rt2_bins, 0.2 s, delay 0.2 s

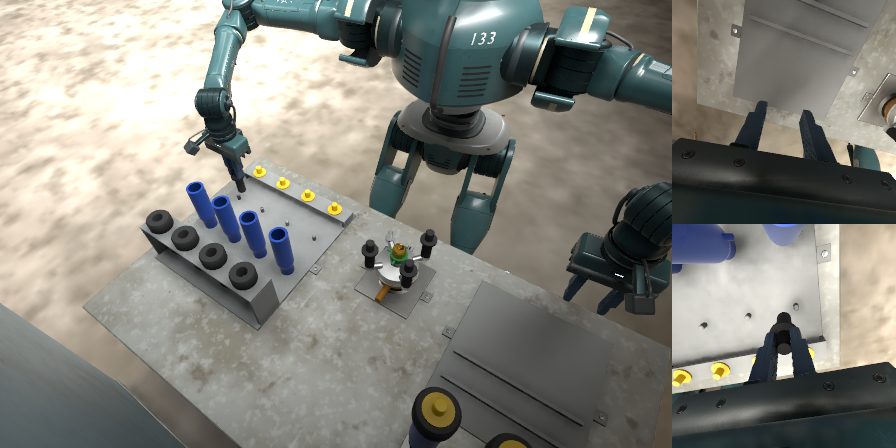R 345 -441 843, -1 -1 -100, -9 -100 1, 16. L 416 367 950, 1 0 -100, -4 -100 0, 40. Base. Camera 868 186 1537, -54 -34 -77, -48 88 -5

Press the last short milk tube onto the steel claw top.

0 128 163 135 128 128 128 236 128 128 128 128 128 128 162 128 128 128
